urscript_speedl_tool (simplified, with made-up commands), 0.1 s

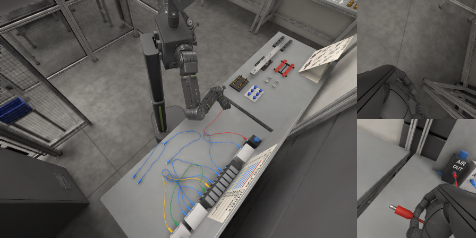R 408 1088 686, 27 94 23, 65 0 -76, 0, tips 15 31 90, 16 44 92, 6 38 54, -8 36 48, -18 35 44. L 197 1024 1331, 35 36 -87, -18 -88 -43, 9, tips 14 -24 90, 15 -55 91, 6 -36 62, -8 -34 55, -18 -33 50. Base. Camera 1160, 2 89 46, 100 -2 0

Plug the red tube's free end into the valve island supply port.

right: speedl(in_tool([-0.050, 0.046, -0.076, 0.03, 0.01, 0.43]), a=5)
right: rq_move(255)
right: set_thumb([0.000, 0.000, 0.000])
right: set_index([0.000, 0.000, 0.000])
right: set_middle([0.000, -0.010, 0.006])
right: set_ring([0.000, 0.000, 0.000])
right: set_little([0.000, 0.000, 0.000])
left: speedl(in_tool([0.000, 0.000, 0.000, 0.00, 0.00, 0.00]), a=5)
left: rq_move(224)
left: set_thumb([0.000, 0.000, 0.000])
left: set_index([0.000, 0.000, 0.000])
left: set_middle([0.000, 0.000, 0.000])
left: set_ring([0.000, 0.000, 0.000])
left: set_little([0.000, 0.000, 0.000])
set_base([0.000, 0.000, 0.00])
